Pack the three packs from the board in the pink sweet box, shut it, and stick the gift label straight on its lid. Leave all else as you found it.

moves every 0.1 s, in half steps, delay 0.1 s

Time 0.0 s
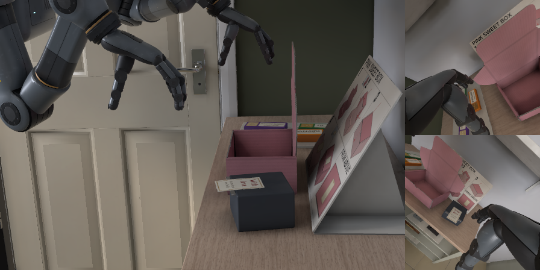C516 R472562529500600500600500498096t517487622i529606624m506607625r482607621e404571576 L525565646500600500400500502096t517513622i529394623m506393625r482393621e447534719

hold
Rm500498500
Rm500481499r501490501
Rm500456486r504458495
Ri500499500m500445464r505437468
Rm500459458r503450449
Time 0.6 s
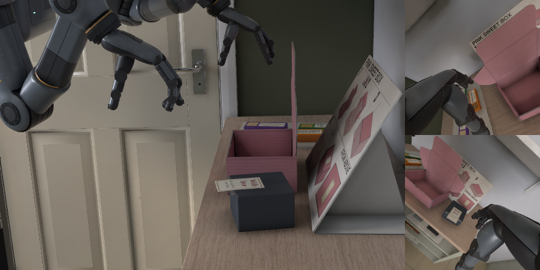C516 R472562529500600500600500498086t517487622i529606624m506572617r485577620e404571576 L525565646500600500400500502096t517513622i529394623m506393625r482393621e447534719

Rm500483470r501478455
Rm500496487
Rm500499494r500500492
Rt500502501i500498501m500500495 Lr500501500
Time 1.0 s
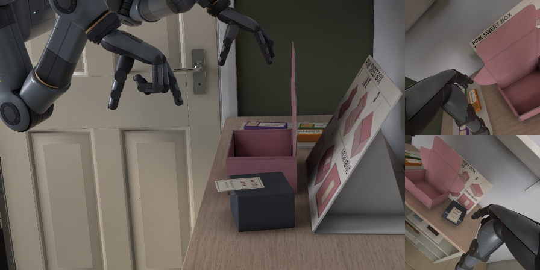C516 R471562529500600500600500498071t517487622i529605624m506544579r487540569e404571576 L525565646500600500400500502096t517513622i529394623m506393625r482393621e447534719

R503498503505496496500t500501501i500499501e496502495 L498504509500508500500t500499500i500501500m500501500
R509498508511488488500t501500500i500497501e490502486 L496512522500522500500
R512496513518482482500t500501500i500497501e482504480 L494518535500536500500t500496501i500502501m500502500r500502500
R513492521524476476500t500503501i500501500e476504476 L493524546500548500500t500497501i500502501m500504500r500504500
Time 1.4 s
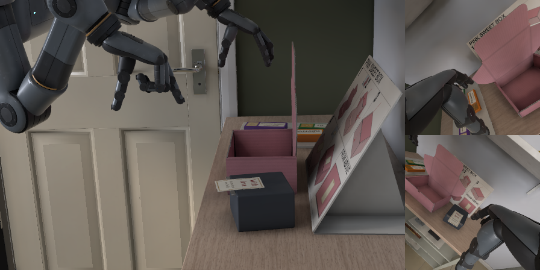C516 R473561530505600506600495504069t517488622i529601625m506544575r487540567e403571574 L524567649500600500401500514096t517511622i529395624m506394625r482394621e445534722

R514490525528472473500t500504502i500501500e472504475 L492526552500552500500t500498501m500503500r500503500
R516492525528470473500t500510503i500493502m500499499r500500499e471502473 L491528553500552500500t500498501i500502501m500503500r500503500
R519494523529470473500t500502500i500497500m500499500r500501500e473502471 L492528550500552500500i500502500
R521496523529472473500t500508502i500494502r500500499e472500469 L492528550500552500500i500501500m500501500r500501500
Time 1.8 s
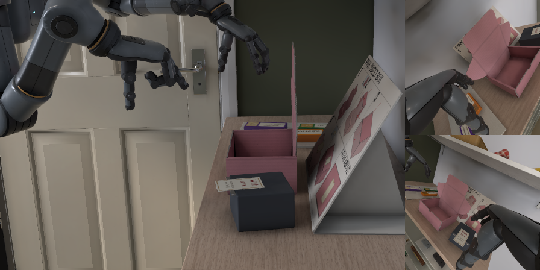C516 R477559537520594529594474521060t517495624i528597626m506544574r487540566e397572568 L522573660500600500414500550094t517508623i529398625m506398625r482398621e437528734

R519496522529472473500t500517502i499486502m500500497r500500497e473498466 L492528550501552502500t500499500r500502500
R519494523529472473500t499502499i500502498m500501500r500500501e477496465 L492528552501552502500t500490502i500505501m500503500r500503500
R519496523529472473500i501505498e483496463 L492526550500554500500t500498500i500503500
R521496523529470473500t500493498i501507498m500500502r500500502e489494464 L494526550500554500500t500492501i500505501r500503500
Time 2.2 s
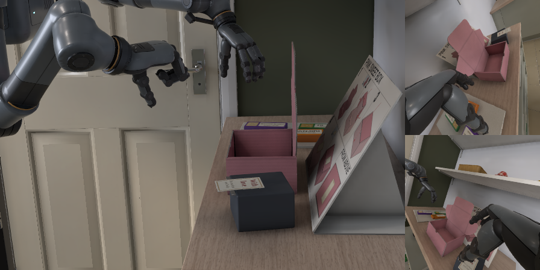C516 R481558543528580553581450532048t517504625i528591627m506544573r487540566e391572561 L520579671500600501440499580086t517503625i528401625m506400624r483401621e434522740

R522496525530470474500t500501499i500500499e495492462 L494526550500552500500t500483501i499509501m500505500
R522496525530472474500e502492464 L493526548500552500500t500499500i500501500m500501500r500503500
R522496527526476476500t500503500i500497500e507492469 L492528550501554502500t500493500i500505500m500504500
R523494529520480482500i500496500e512492476 L492526550501554502500t500508498i500497499r500502500
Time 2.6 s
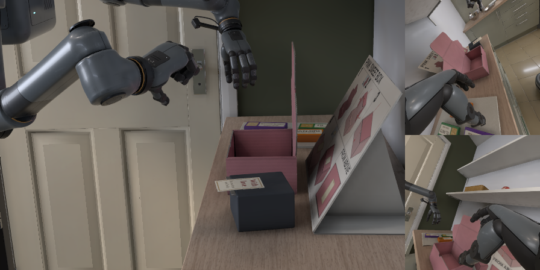C516 R486556549528560575561429534050t517502624i528593625m506544575r487540567e390570552 L519585682500600500476500597073t517495625i528407626m506403625r483404621e435521739

R517496522511488488500t500506500i500495500r500500499e510494485 L494524543500546500500t500503499i500499499m500502500
R507498510505496494500t501519500i499484500m500500497r500500497e505498494 L495518533500534500500t500490500i500506500m500506500r500501500
R501498502t500502500i500498500m500501500r500499500e501500498 L496510520500522500500t500503499i500500499m500501500
Rt500494500i500503500m500500501r500500501 Li500498500m500499500
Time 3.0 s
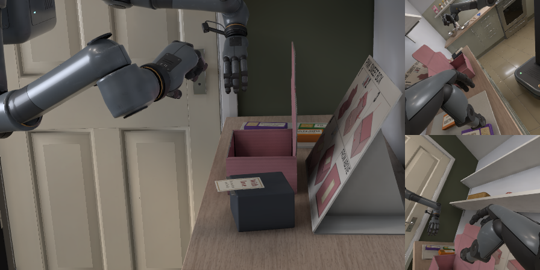C516 R489555553526552582553422533034t517513624i527582625m506544573r487540565e392569549 L517589691500600500506500600066t517492625i527410625m506408624r483405621e439523735

hold
hold
hold
R501500502 B505500499
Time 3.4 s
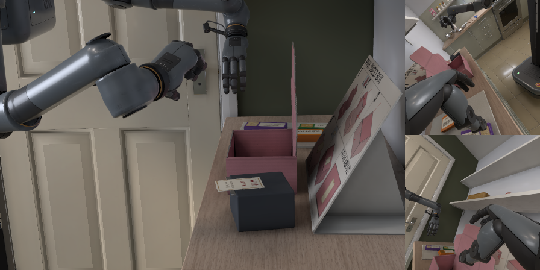C516 R489555553526552581553422533046t517504624i527588625m506544575r487540567e392569549 L517589691500600500508500600077t517500623i528406625m506406625r483406621e439523735

B516500495
B531500490
B544499486
B551499484
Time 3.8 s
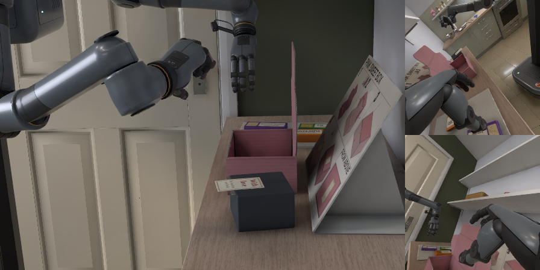C516 R495554551528552581553422532047t517503624i527588625m506544575r487540567e398569548 L526589689501600500510500600078t517500623i528406625m506406624r483406621e447523734

B552499485
B547499488
B536500490
B521500495
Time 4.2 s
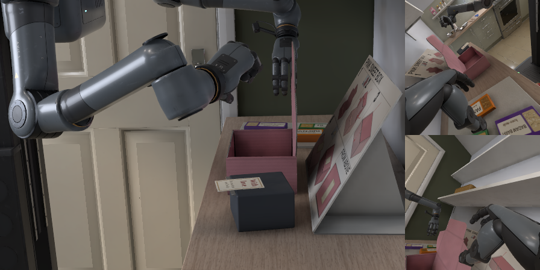C516 R516556544531552580556422529047t517503624i527588625m506544575r487540567e416569546 L553590680499600500514500599078t517500623i528406625m506406624r483406621e474523729

hold
hold
hold
hold
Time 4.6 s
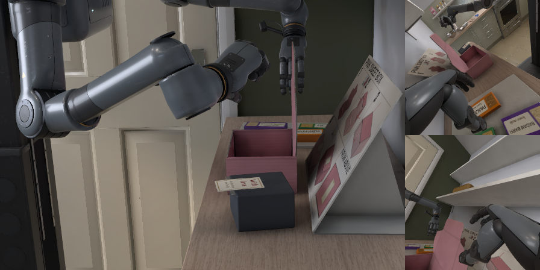C516 R517555543531552579555422529047t517503624i527588625m506544575r487540567e421569545 L555589679500600500515500599078t517500623i528406625m506406624r483406621e481523728

hold
hold
hold
hold
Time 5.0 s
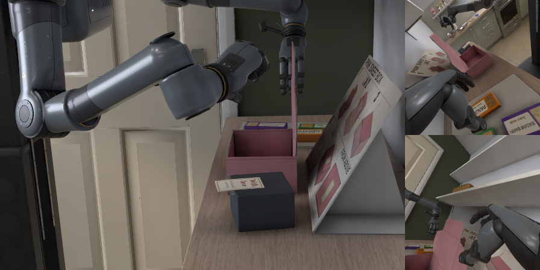C516 R518556543531552579556422529047t517503624i527588625m506544575r487540567e421569546 L556590679500600500515500599078t517500623i528406625m506406624r483406621e481523728

R513498512 L502514489
R536500523 L512534476
R560502535 L522552466
R575502542 L525560463500502500500
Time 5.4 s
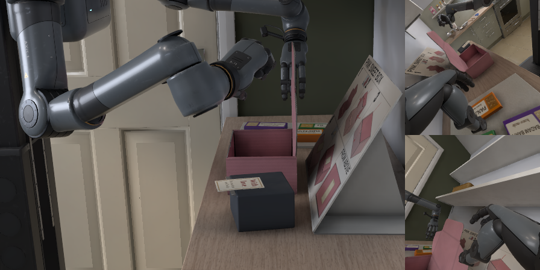C516 R522555546531552579555422529047t517503624i527588625m506544575r487540567e423569546 L557594676500600500515500599078t517500623i528406625m506406624r483406621e482525725

R577500546 L520552467
R568498545500500500500 L512534476
R552498536 L504516488
R534498524
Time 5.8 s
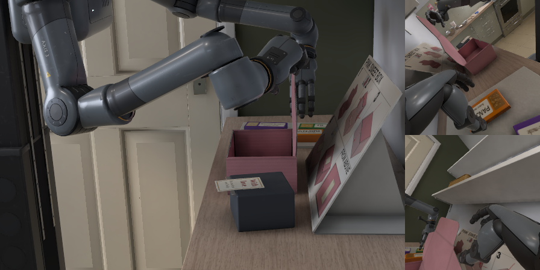C516 R538555556531552580555422529047t517503624i527588625m506544575r487540567e434568547 L561604669499600500516500599078t517500623i528406625m506406624r483406621e487530716

R518500513
hold
hold
hold
hold
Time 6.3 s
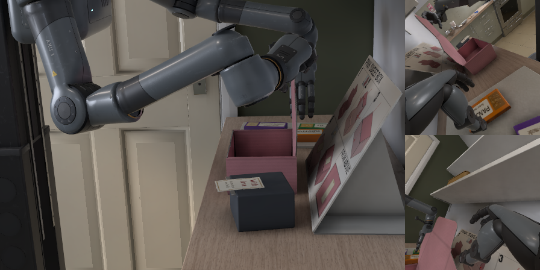C516 R542555559531552580555422529047t517503624i527588625m506544575r487540567e437568548 L561604669500600500516500599078t517500623i528406625m506406624r483406621e487531715

L498518501
L499536503
L499546503
L501548502t500499500i500501499m500502500r500502500
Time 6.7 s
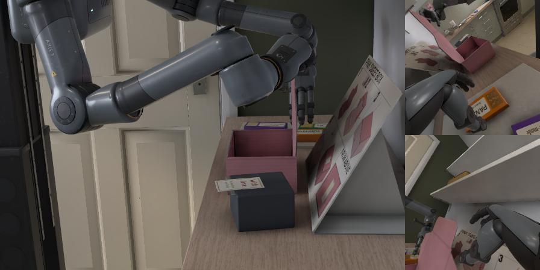C516 R542555559531552580555422529047t517503624i527588625m506544575r487540567e437568548 L560609670500600500516500599078t517500623i528406625m506406624r483406621e488532714

L498544501t500496501i500501500m500501500
L498536501499498498500t500489501i500503501m500503500r500503500
L500528500t500497500i500502500m500501500
L500522500t500493500i500505500m500502500r500501500
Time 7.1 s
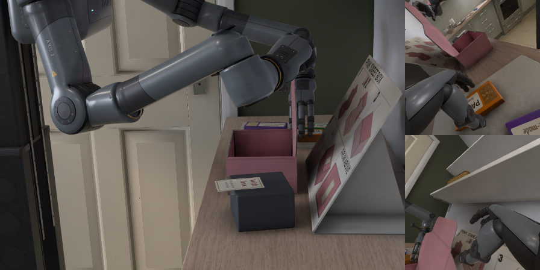C516 R542555559531552580555422529047t517503624i527588625m506544575r487540567e437568548 L560619670500600500515500599069t517494624i528408625m506408624r483408621e488536709

L500512500t500505499i500500499m500501500
L500504500
Lt500505500
hold
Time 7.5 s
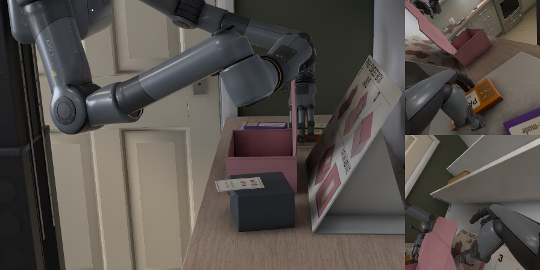C516 R542555559531552580555422529047t517503624i527588625m506544575r487540567e437568548 L560621670500600500515500599071t517496623i528409624m506409625r483409621e489537707

Lt500496500i500504500m500503500r500503500
Lt500490500i499510500m500508500r501509500
Lt500496500i500502500m500504500r501507500
Lt500496500i500503500m500502500r501507500
Lt500499500i500503500m500502500r500502500
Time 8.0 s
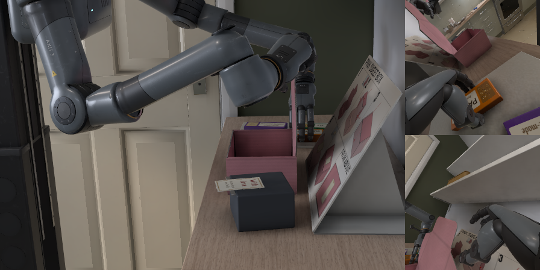C516 R542555559531552580555422529047t517503624i527588625m506544575r487540567e437568548 L560621670500600500515500599059t517491624i527415624m506415625r484416621e489537707

Lt500496500i499506500m500505500r500504500
Lt500501500i499505500r500499500
Lt500499500i500501500m500499500r500501500
Lt500495500i500502500m500499500
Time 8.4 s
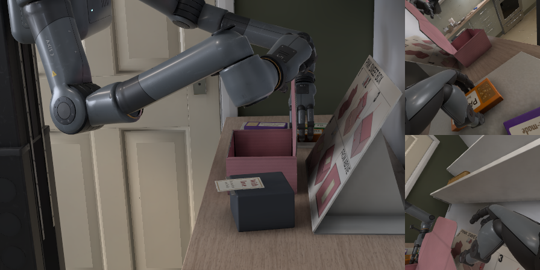C516 R542555559531552580555422529047t517503624i527588625m506544575r487540567e437568548 L560621670500600500515500599056t517491624i527419625m506418625r484418621e489537707

Lt500490500i500503500m500501500
L500496500t500488500i500505500m500503500r500501500
L500474500r500502500
L498450501t501490499i499507500m500504500e494478536
L488432496500496500500m500504499
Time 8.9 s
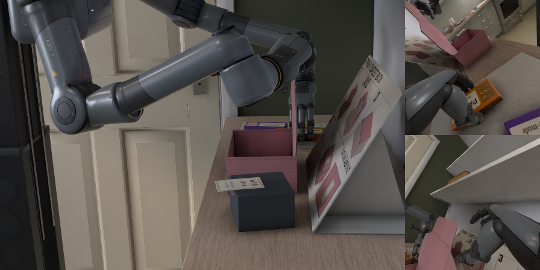C516 R542555559531552580555422529047t517503624i527588625m506544575r487540567e437568548 L560619670500600500515500599054t517488624i527418625m506418625r484418621e488536709

L471424491500490500500
L445436484500476500500m500503499
L421452478500460500500
L408462466500454500500
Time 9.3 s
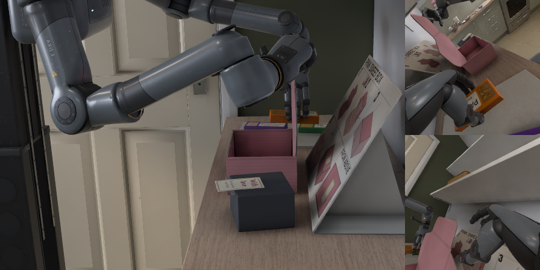C516 R542555559531552580555422529047t517503624i527588625m506544575r487540567e437568548 L555604668501600500505499600053t517488624i527419625m506418624r484419621e481530724

L413466455498452501500
L427474446498452501500t501489499r500502500
R501500497 L446482441498452501500
L466488436498452501500
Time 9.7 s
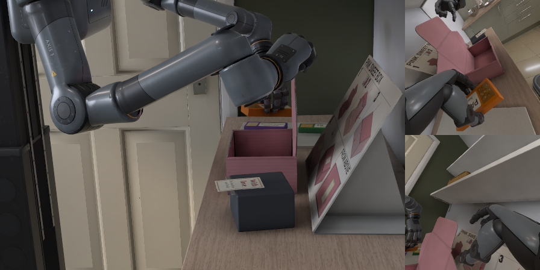C516 R542555559531552580555422529047t517503624i527588625m506544575r487540567e437568548 L537597660501600501470499595053t517488624i527419625m506418624r484420621e466525738

L478492434498452501500
L488496432498452501500
L493498430498450501500
L496498427499450498500
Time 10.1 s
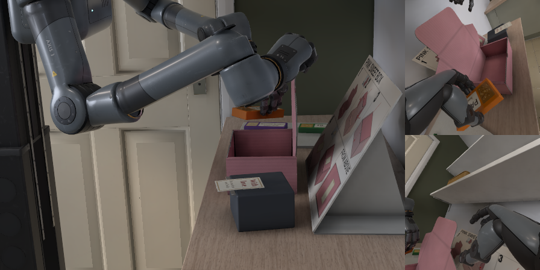C516 R542555559531552580555422529047t517503624i527588625m506544575r487540567e437568548 L531596645500600500438500578053t517488624i527419625m506418624r485421621e462536734

L498500426499450498500
L498500426500452500500
L498500426502452499500
L497500424501452497500
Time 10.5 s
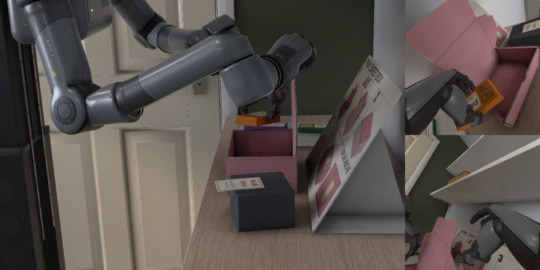C516 R542555558531552580555422529047t517503624i527588625m506544575r487540567e437568548 L530596629500600500414500550053t517488624i527419625m506418624r485421621e461553718

L496500425499452498500
L495502423500460500500
L495504423500472500500e520516411
L496506433500484500500e518504434
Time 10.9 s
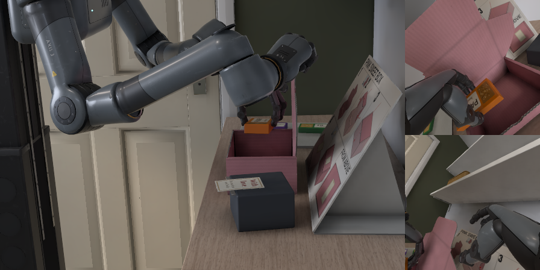C516 R542555559531552580555422529047t517503624i527588625m506544575r487540567e437568548 L529596612500600500402500518053t517488624i527419625m506418624r485421621e464563696

L497506446
L497504469
hold
hold
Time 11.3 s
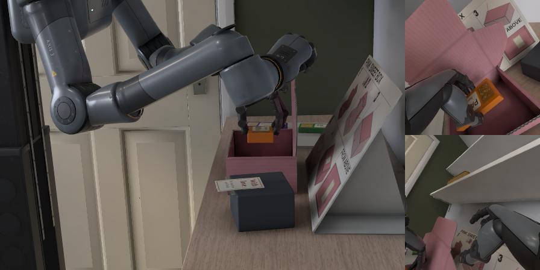C516 R542555558531552580555422529047t517503624i527588625m506544575r487540567e437568548 L529597601500600500401500510053t517488624i527419625m506418624r485421621e467563685

hold
hold
L498524501
L497552503
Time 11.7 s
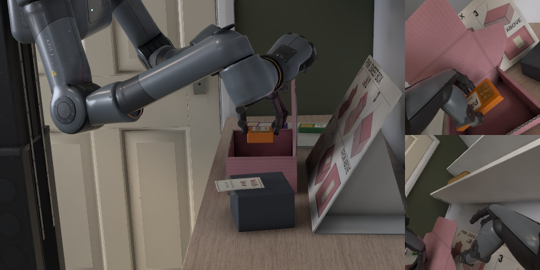C516 R542555559531552580555422529047t517503624i527588625m506544575r487540567e437568548 L529597601500600500401500511053t517488624i527419625m506418624r485421621e467563685

L498574505
L498580505
L498568505499500498500
L497554503e497502503
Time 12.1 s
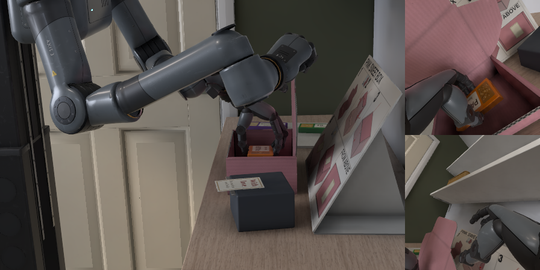C516 R542555559531552580555422529047t517503624i527588625m506544575r487540567e437568548 L528612602500600500401500511053t517488624i527419625m506418624r485421621e463565685

L498540501
L500530500
L499520503
hold
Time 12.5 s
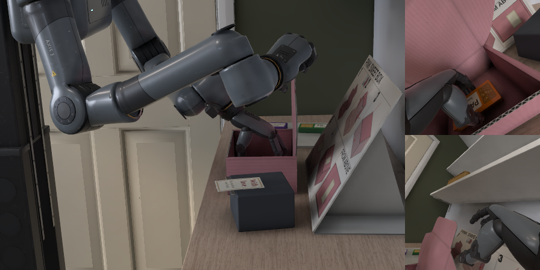C516 R542555558531552580555422529047t517503624i527588625m506544575r487540567e437568548 L528621602501600500401501511053t517489624i527419625m506419624r484419621e463565685

L500510504501500502500
hold
L502500499500500500500
hold
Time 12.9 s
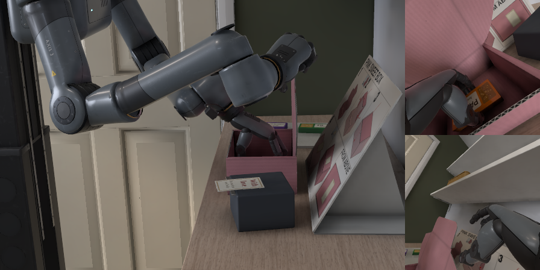C516 R542555558531552580555422529047t517503624i527588625m506544575r487540567e437568548 L528621602501600500401501511053t517489624i527419625m506419624r484419621e463565685

hold
Li500506499m500501500
L500500500
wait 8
Lt500494500i500503500m500501500r500501500
Lt500499500i500501500m500501500r500501500
Lt500501500i500499500m500499500r500499500
Lt500501500i500498500m500498500r500498500
Lt500502500i500498500m500497500r500497500
Lt500502500i500497500m500497500r500497500
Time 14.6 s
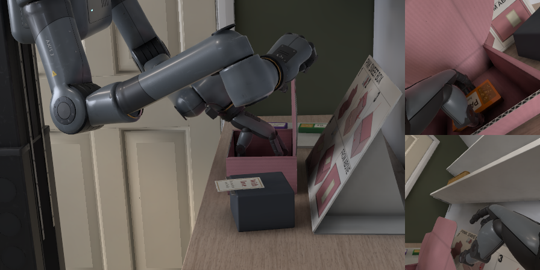C516 R542555558531552580555422529047t517503624i527588625m506544575r487540567e437568548 L528621602501600500401501511057t517491624i527417625m506417624r484418621e463565685

Lt500507500i501492500m500493500r499492500
Lt500506500
Lt500504500
Li500499500
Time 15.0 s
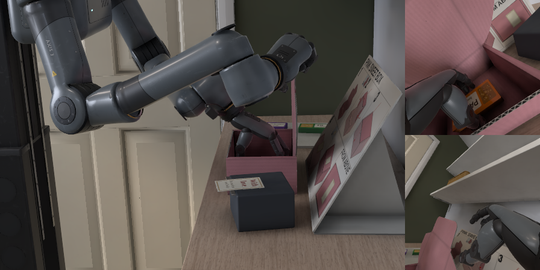C516 R542555559531552580555422529047t517503624i527588625m506544575r487540567e437568548 L528621602501600500401501511070t517497624i528410625m506410624r484410621e463565685

L498490501
L499474503501500502500
L500452504
L501426502
